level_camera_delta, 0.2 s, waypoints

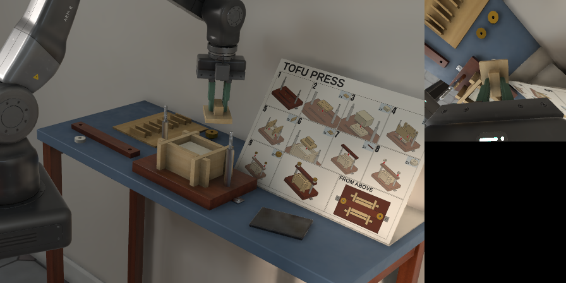R 51 548 1525, 0 100 0, 100 0 8, 21. Camera 698, 3 39 92, 100 -7 0

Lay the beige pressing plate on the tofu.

R491499478500483500479
